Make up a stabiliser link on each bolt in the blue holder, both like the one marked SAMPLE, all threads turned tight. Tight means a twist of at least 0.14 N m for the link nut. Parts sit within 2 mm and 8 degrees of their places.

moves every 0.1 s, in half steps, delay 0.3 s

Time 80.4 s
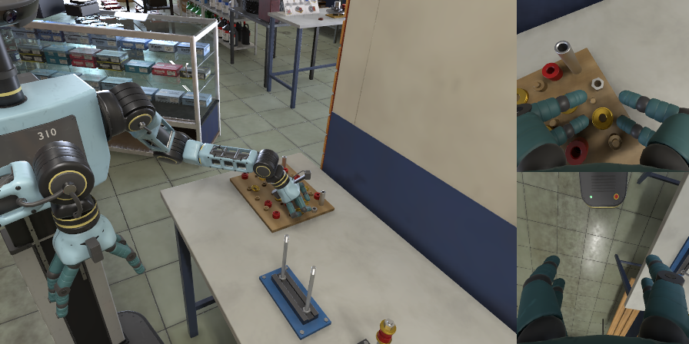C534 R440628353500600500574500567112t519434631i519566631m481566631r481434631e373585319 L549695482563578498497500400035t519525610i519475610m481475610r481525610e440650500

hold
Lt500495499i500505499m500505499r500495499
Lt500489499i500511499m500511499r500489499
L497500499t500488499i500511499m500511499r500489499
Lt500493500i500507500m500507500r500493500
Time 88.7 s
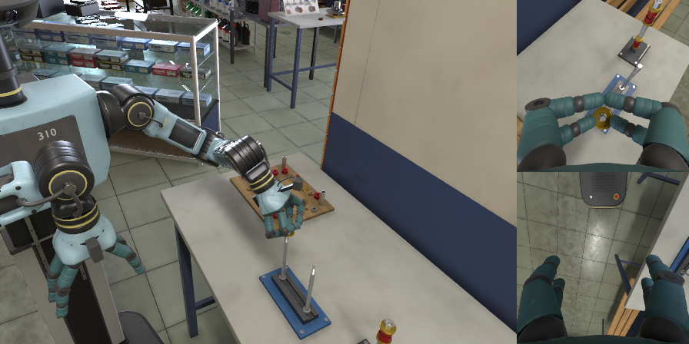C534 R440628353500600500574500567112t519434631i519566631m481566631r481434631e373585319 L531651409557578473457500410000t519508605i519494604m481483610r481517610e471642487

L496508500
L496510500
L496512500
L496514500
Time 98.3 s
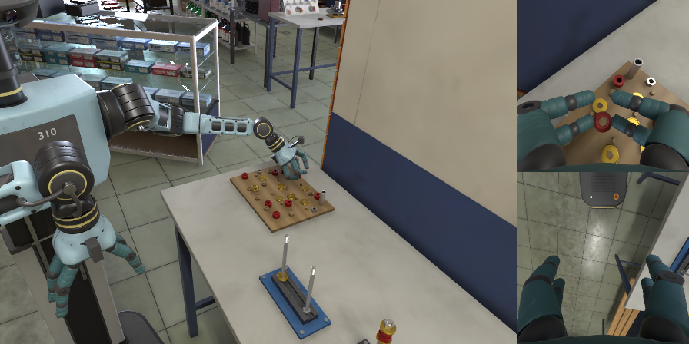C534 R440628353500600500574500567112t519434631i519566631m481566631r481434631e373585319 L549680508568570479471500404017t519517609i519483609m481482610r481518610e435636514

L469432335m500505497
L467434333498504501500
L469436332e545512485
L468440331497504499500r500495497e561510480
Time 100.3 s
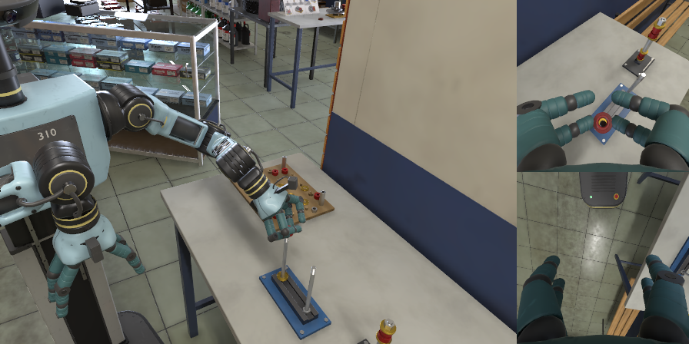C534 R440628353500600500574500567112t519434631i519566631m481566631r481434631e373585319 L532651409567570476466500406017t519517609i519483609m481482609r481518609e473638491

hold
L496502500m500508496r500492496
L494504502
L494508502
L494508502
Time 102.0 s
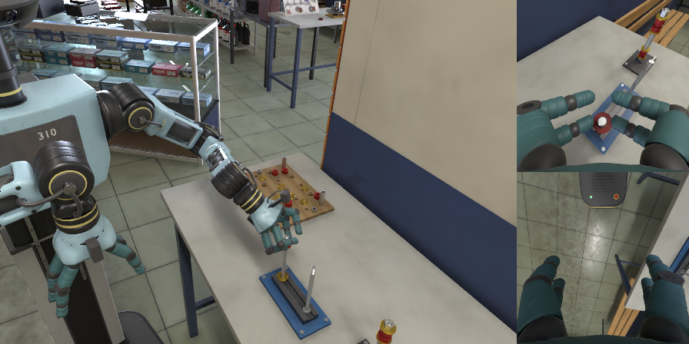C534 R440628353500600500574500567112t519434631i519566631m481566631r481434631e373585319 L532661409574562473465500406017t519517609i519483609m481482610r481517609e467641495

L496590500e443544482
L496584500r500491496e446542478
L496572500e456534479
L496560500m500510494
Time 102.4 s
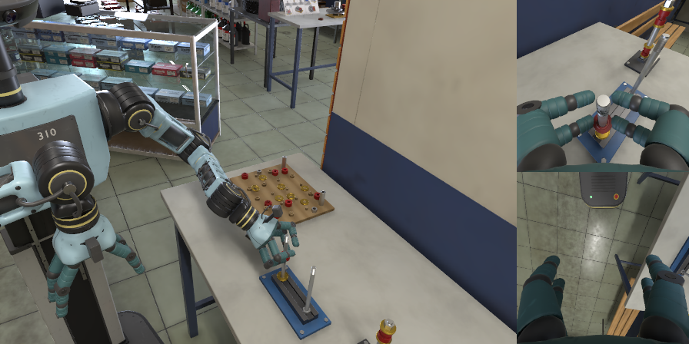C534 R440628353500600500574500567112t519434631i519566631m481566631r481434631e373585319 L531673409579554471465500406017t519517609i519483609m481482610r481517609e458647495

L497544499
L497532499t500506500i500494500m500504495r500497496
Lt500508500i500492500m500501495r500500496
L497508499m500500496r500501496
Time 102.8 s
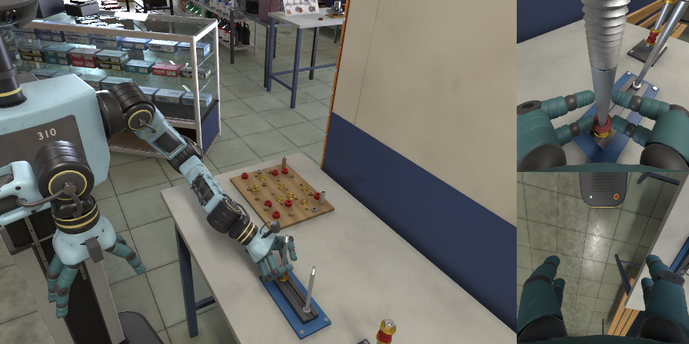C534 R440628353500600500574500567112t519434631i519566631m481566631r481434631e373585319 L531685409579553471465500406017t519517609i519483609m481482609r481517610e450652492

Lt500503500m500499497r500502497
Lm500499499r500503499
Lm500498500r500503500
Lm500497501r500504502
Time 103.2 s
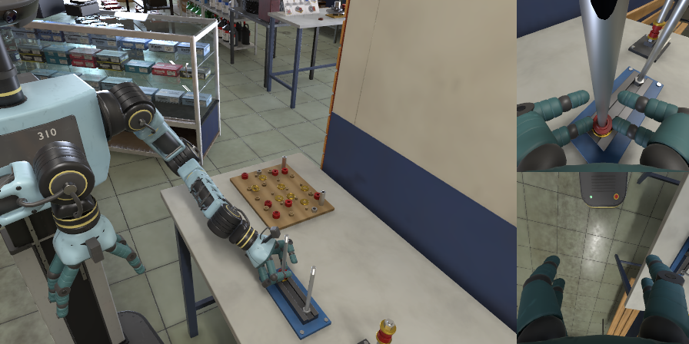C534 R440628353500600500574500567112t519434631i519566631m481566631r481434631e373585319 L531688409579553471465500406032t519524609i519477609m481481607r481519607e449654491

Lm500496502r500503502
Lm500496503r500503503
hold
hold
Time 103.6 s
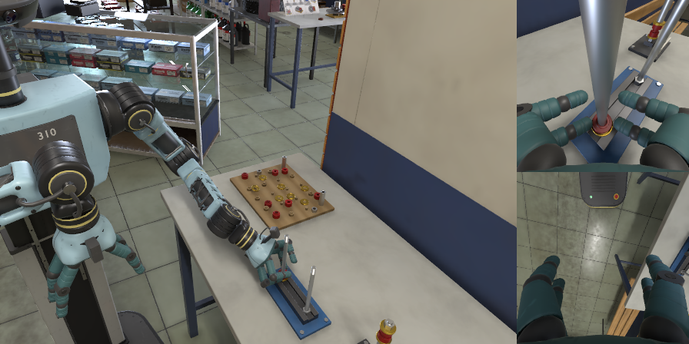C534 R440628353500600500574500567112t519434631i519566631m481566631r481434631e373585319 L531688409579553471465500406033t519525609i519476609m481478607r481523607e449654491

L483494506
L467488512t500499500i500501500m500501500r500499500
L445482521t500497499i500504498m500504498r500496498
L431474530t500499500i500501500m500501500r500499500
L440472555e432484546
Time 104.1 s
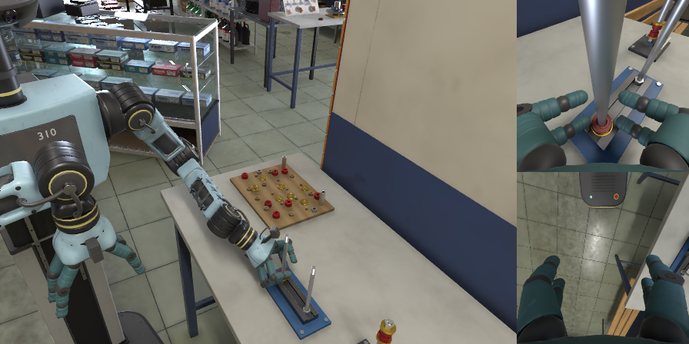C534 R440628353500600500574500567112t519434631i519566631m481566631r481434631e373585319 L530688409579553471465500406033t519525609i519476609m481476609r481525609e447654492

L463472583499496498500e435470558
L504476614501494497500
L537480636501492497500e459446566
L560484649501492497500e463446557
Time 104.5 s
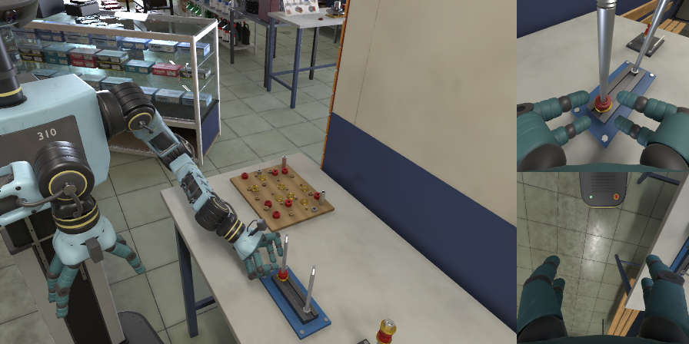C534 R440628353500600500574500567112t519434631i519566631m481566631r481434631e373585319 L521684415579553470465499406030t519523609i519477609m481477609r481523609e438651499

L567486657501490497500e460456545
L564488663501490497500e464454540
L559490667501488497500e465458534
L550490667501488497500e468456532
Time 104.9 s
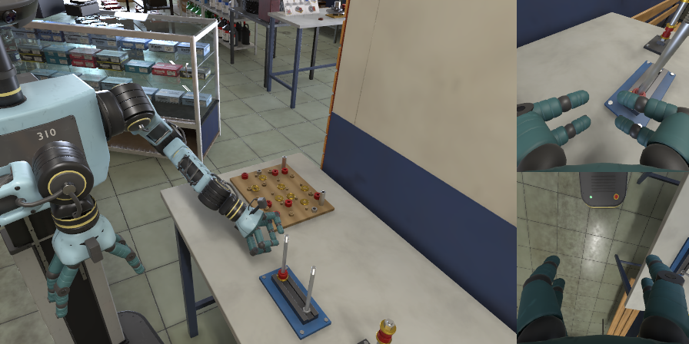C534 R440628353500600500574500567112t519434631i519566631m481566631r481434631e373585319 L525682433580553472468499405030t519523609i519477609m481477609r481523609e434644507

L542492670501488497500e471458528
L531494672501488497500e468460525
L522494676501488497500e469460522
L510496676501488497500e471456521
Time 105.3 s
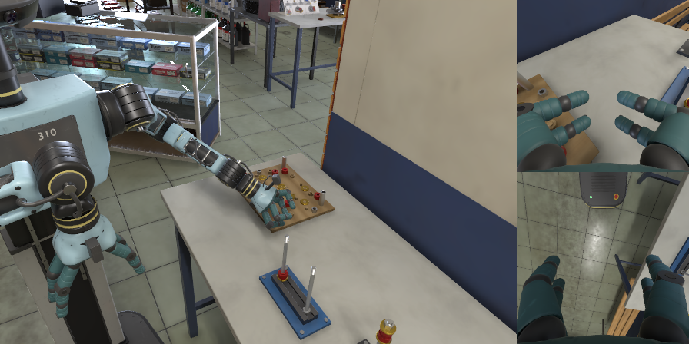C534 R440628353500600500574500567112t519434631i519566631m481566631r481434631e373586319 L535681458582553476473499404030t519523609i519477609m481477609r481523609e428637514

L499498676500488496500e476452522
L489500673500488496500e473466513
L481502671500488496500e469486503
L476504663502488496500e461530480
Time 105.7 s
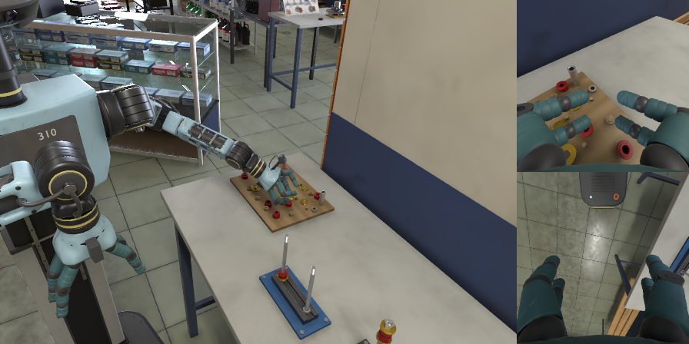C534 R440628353500600500574500567112t519434631i519566631m481566631r481434631e373586319 L539680485583552481478499403030t519523609i519477609m481477609r481523609e424629518

L468506651502488496500e457574454
L465510627e467592440
L464516604500494496500e484584441
L471522573499496498500e497562454
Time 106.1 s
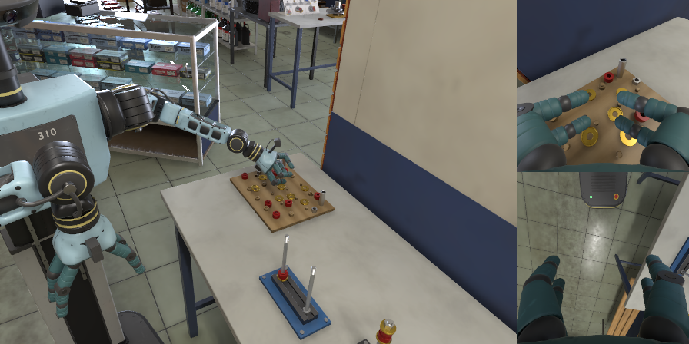C534 R440628353500600500574500567112t519434631i519566631m481566631r481434631e373586319 L538681512585552486484500401030t519523609i519477609m481477609r481523609e419625520

L477526550e504542469
L486520530e506522484
hold
hold
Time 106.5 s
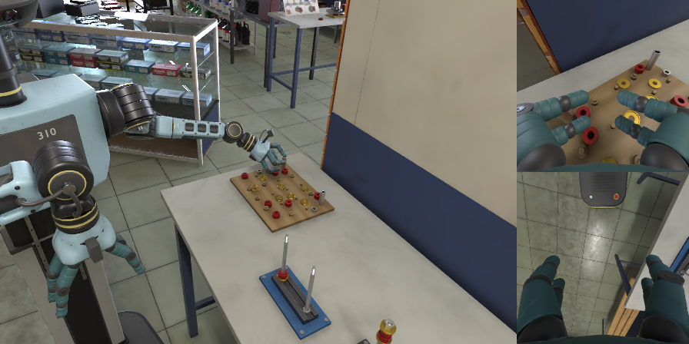C534 R440628353500600500574500567112t519434631i519566631m481566631r481434631e373585319 L533683530586550489487500401030t519523609i519477609m481477609r481523609e415638511

hold
hold
L499506498
L499514498
